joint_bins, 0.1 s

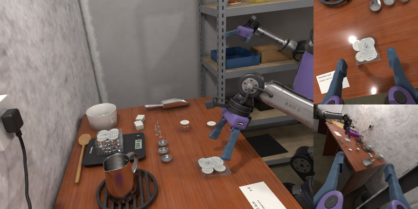R joints 35 29 -18 97 -64 74 -73, 495 -110 256, -2 100 -7, 96 4 26, 100. L joints -38 37 54 128 44 -93 -147, 259 594 79, 31 30 -90, 70 -71 0, 100. Torso joints 164. Camera -30 1200 541, 59 -69 -42, -78 -62 -10

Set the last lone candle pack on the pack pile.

128 128 128 128 128 128 128 255 128 128 128 128 128 128 128 255 128
